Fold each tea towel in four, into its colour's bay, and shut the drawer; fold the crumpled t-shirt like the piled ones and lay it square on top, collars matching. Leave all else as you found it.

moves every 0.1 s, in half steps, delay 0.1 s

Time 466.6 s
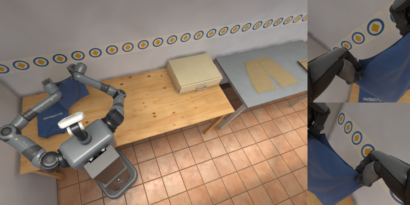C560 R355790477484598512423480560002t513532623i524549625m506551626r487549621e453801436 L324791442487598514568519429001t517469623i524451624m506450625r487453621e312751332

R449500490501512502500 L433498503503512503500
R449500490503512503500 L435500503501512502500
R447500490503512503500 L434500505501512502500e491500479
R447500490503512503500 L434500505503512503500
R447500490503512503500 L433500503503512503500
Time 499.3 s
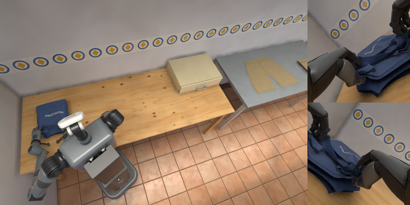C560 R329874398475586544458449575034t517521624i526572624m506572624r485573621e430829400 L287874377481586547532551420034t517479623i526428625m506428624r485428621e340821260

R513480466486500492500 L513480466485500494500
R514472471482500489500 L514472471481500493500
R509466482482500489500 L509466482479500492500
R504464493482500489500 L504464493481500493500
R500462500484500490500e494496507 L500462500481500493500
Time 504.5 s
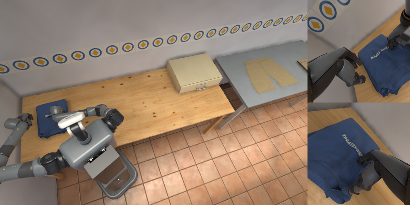C560 R322869411514596475451529582085t517496624i528597625m506597625r483597621e419818409 L279838387501600497532497405034t517479623i526428625m506428624r485428621e304766279

R520504458
R519506460
R521506460
R519506460
R517506459
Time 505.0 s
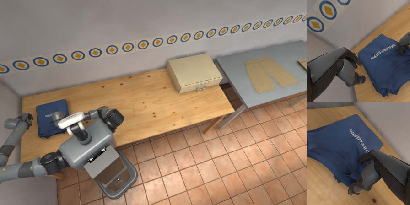C560 R328870400514596475451529582085t517496624i528598625m506598625r483597621e423822407 L279838387501600497532497405034t517479623i526428625m506428624r485428621e304766279

R513506460
R513506458
R511504457
R511502457
R514502456e503506490
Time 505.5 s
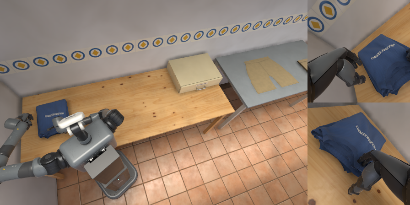C560 R331872389515596475451529582085t517496624i528598625m506598625r483597621e425825403 L279838387501600497532497405034t517479623i526428625m506428624r485428621e304766279

R512500456
R511500459
R510496461
R509484465
R510472470e493494504
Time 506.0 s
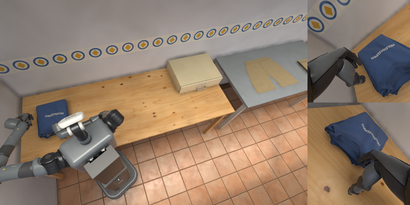C560 R334872378515596475451529582085t517496624i528598625m506598625r483598621e425827400 L279838387501600497532497405034t517479623i526428625m506428624r485428621e304766279

R506462477e486482521
R506458487502500501500e483476526
R505460495505500503500e485474531
R504464501507500504500e487472534
R506464508509500505500e488470536
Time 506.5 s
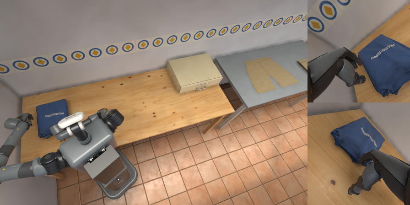C560 R336862372513596477451526583085t517496624i528598625m506598625r483598621e422823404 L279838387501600497532497405034t517479623i526428625m506428624r485428621e304766279

R507464512509500506500e490468539
R509466519509500505500e494466540
R508464525511500505500e498474531
R508464531511500507500e506482524
R509466536509500506500
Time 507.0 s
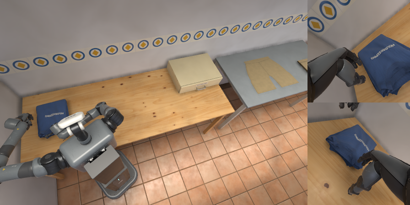C560 R338853377508599486450516585085t517496624i528598625m506598625r483598621e420815414 L279838387501600497532497405034t517479623i526428625m506428624r485428621e304766279

R507472535507500504500
R504480530508500502500
R502488517
hold
R500500500
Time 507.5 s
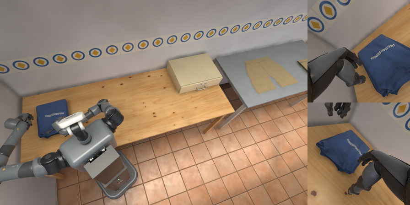C560 R339846385504600493449508586085t517496624i528598625m506598625r483598621e423812419 L279838387501600497532497405034t517479623i526428625m506428624r485428621e304766279

hold
R504500501t500497500i500503500m500503500r500503500 L503498497t500503500i500496500m500497500r500496500
R514494504501498502500t500492498i500505500m500509500r499507500 L509494488502498501500t500509500i501491500m500491500r499491500
R526488505505498503500t500492498i501505500m500509500 L517490476504494501500t500514500i501486500m500486500r499487500
R540482504507498506500i501505499r499506500 L527482462506492502500t500517500i502483500m500483500r499485500
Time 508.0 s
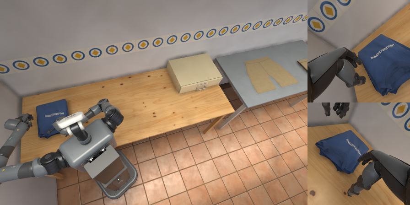C560 R341846386503600494449507585095t517491623i529602625m506603625r482602621e424813419 L280837385501600498533498406045t517484623i526422625m506422624r485422621e305766278

R548476505509496506500 L532478449508490502500t500518500i502483500m500482500r498483500
R554474506509496506500 L535478445507490504500t500516500i501485500m500482500r499484499
R554476508509496505500r500501500e535490526 L537478446507490504500t500516498i501488499m500484500r499486500
R551476510509496505500 L535478447508490502500
R551476510511496507500 L533480447508490502500i501494499r499494500
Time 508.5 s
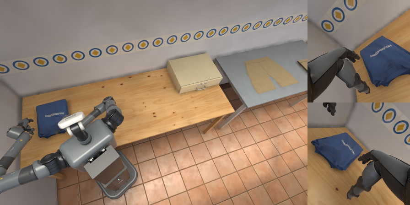C560 R354839387498600502445497584096t517487622i529606624m506607625r482607621e433812425 L288831372497600505541506409096t517509623i529398624m506396625r482398621e311759263

R554476508511496507500 L533478447508490502500r500496500
R552476508509496505500 L535478447508490502500
R544480507507496504500 L530482456506492502500
R531486506505496503500 L523488469504494501500
R515494504 L510496484502496501500
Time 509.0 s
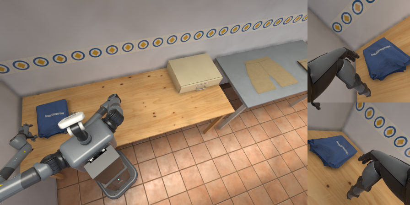C560 R366833390492599510443487581096t517487622i529606624m506607625r482607621e443809430 L297825359494599511549513414096t517513622i529394623m506393625r482393621e322746251

hold
hold
hold
hold
L502498501
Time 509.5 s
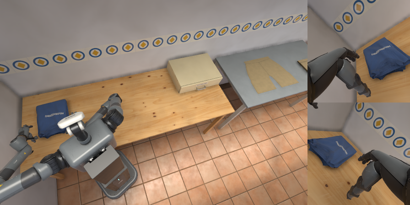C560 R367833390492599511442486581096t517487622i529606624m506607625r482607621e445809431 L297825357494599512550513414096t517513622i529394623m506393625r482393621e325744249

hold
L501498498
hold
hold
hold
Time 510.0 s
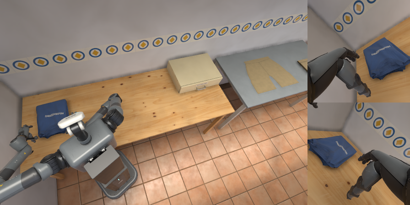C560 R367833390492599511442486581096t517487622i529606624m506607625r482607621e445809431 L297825357493599512550513414096t517513622i529394623m506393625r482393621e325743249

hold
hold
hold
hold
hold
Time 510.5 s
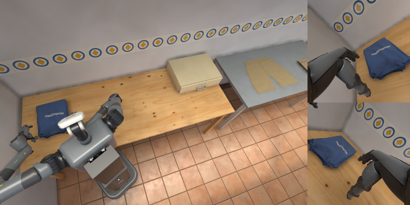C560 R367833390491599511442486581096t517487622i529606624m506607625r482607621e445809431 L297825357493599512550513414096t517513622i529394623m506393625r482393621e325743249

hold
hold
hold
hold
hold
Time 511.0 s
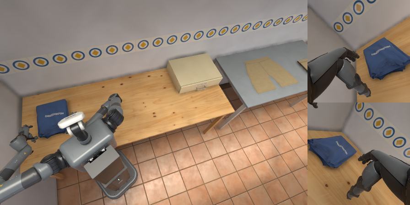C560 R367833390491599511442486581096t517487622i529606624m506607625r482607621e445809431 L297825357493599512550513414096t517513622i529394623m506393625r482393621e325743249

done
